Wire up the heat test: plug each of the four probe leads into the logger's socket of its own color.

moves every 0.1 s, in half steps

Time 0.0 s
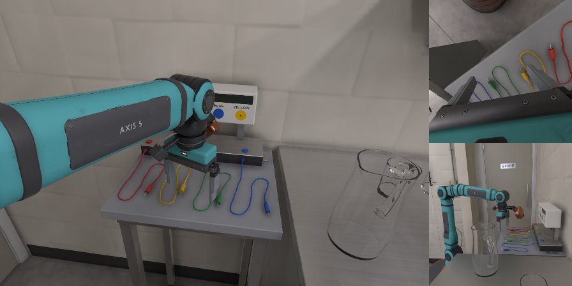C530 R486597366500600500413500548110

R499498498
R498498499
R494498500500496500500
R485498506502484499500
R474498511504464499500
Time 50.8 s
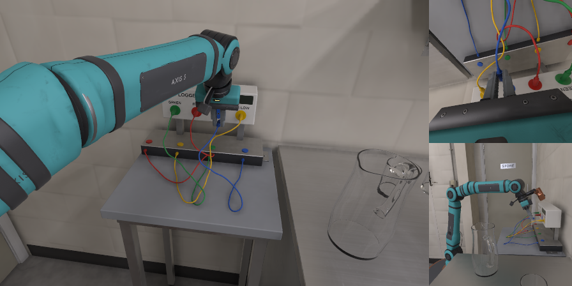C530 R502575415506591540401500514011

R492498515
R498498507
hold
hold
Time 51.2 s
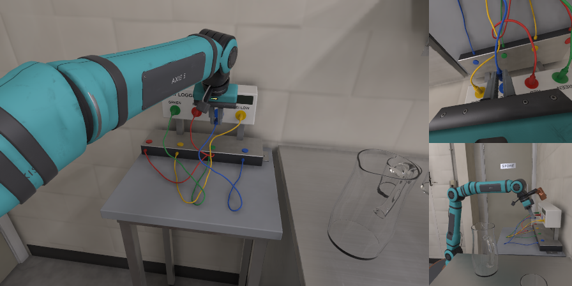C530 R501575417505591540401500513011

hold
R499498504
R501498510
R501496518
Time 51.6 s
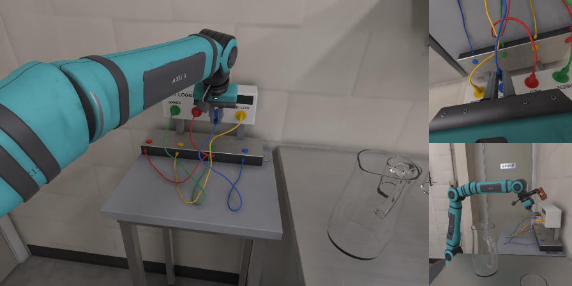C530 R501575418505591540401500513011

R503496524
R503494524
R501496520
R502496516
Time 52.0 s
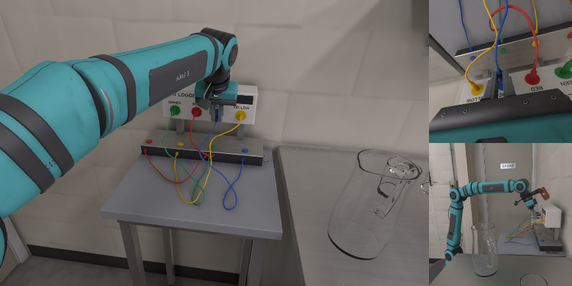C530 R501575422505591540401500513011

R501496512
R501498510
R501498510
R502498514501500498500
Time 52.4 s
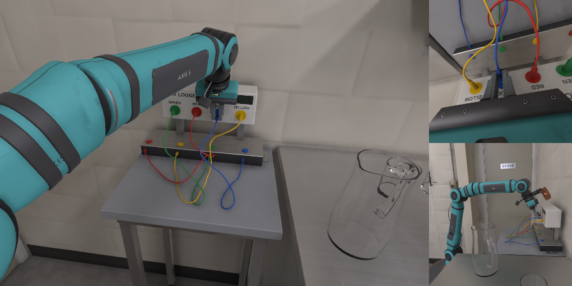C530 R501575424505591540401500513011

R501498518
R501498520504500499500
R501500520506500498500
R501500518
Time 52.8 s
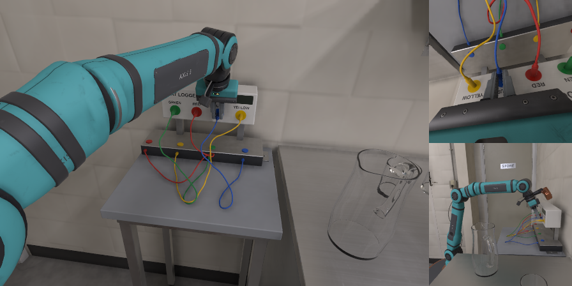C530 R502574426506591541401500513011

R503502520508500500500
hold
R501502512
R500500508502500499500
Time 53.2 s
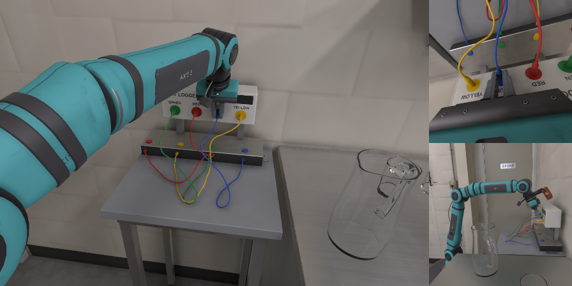C530 R502574427505591542401500512011

R501498502498500499500
R499498498
R499498496
R499498496500500500500
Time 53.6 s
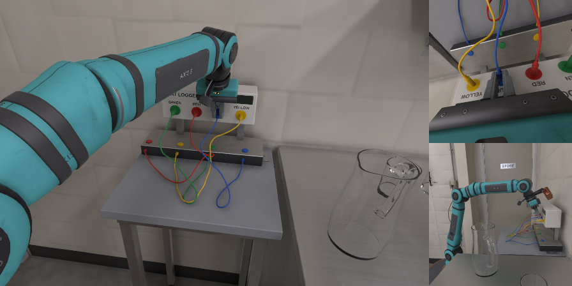C530 R502574427505591541401500512011

hold
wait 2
R499498498500500500515
hold
hold
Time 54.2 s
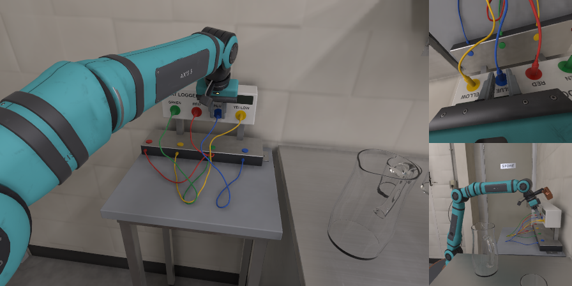C530 R502574427505591541401500512026

hold
hold
R499494498
R499488496
R498472492
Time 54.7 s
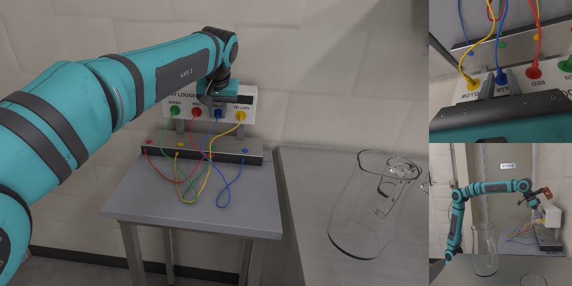C530 R502574427505591541401500512026

R496456485500500500503
R495444466
R493438446500500500513
R492436432
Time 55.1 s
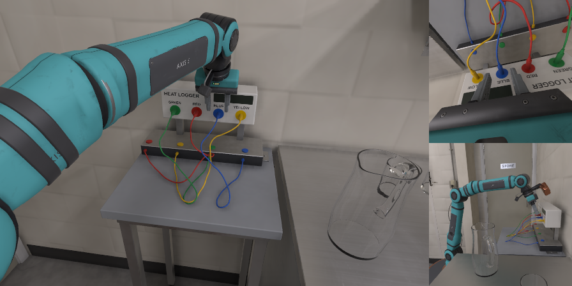C530 R501566422505591541401500512042

R489436422500500500516
R488446420
R491460422500500500508
R492474434
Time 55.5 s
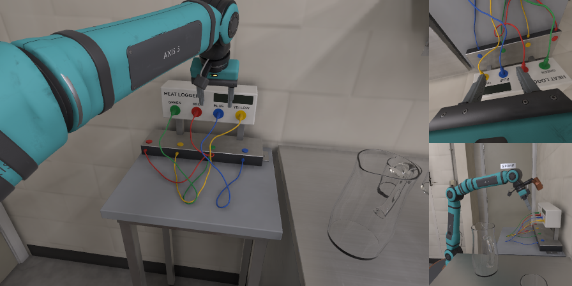C530 R500558411505591541401500512066

R494486450
R496494470
hold
R498498492
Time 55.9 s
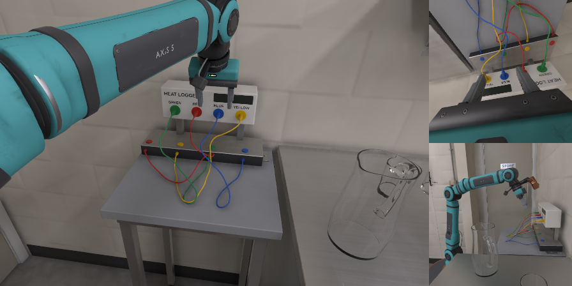C530 R499557405505591541401500512066

hold
hold
hold
hold
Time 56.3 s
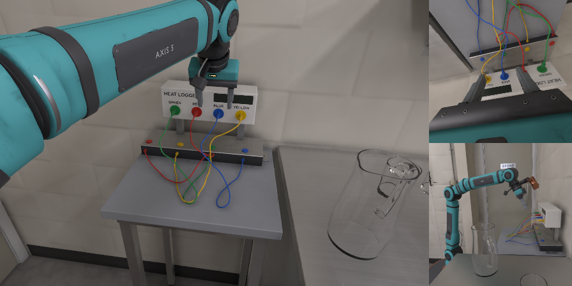C530 R499557405505591541401500512066

hold
hold
hold
hold
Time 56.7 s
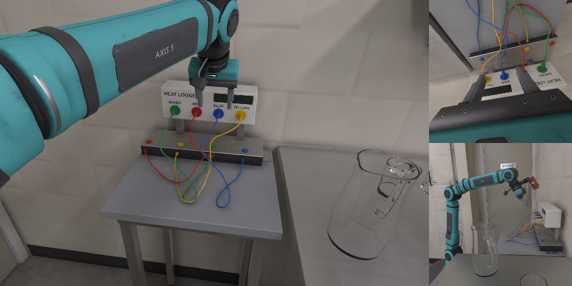C530 R499557405505591541401500512066

done
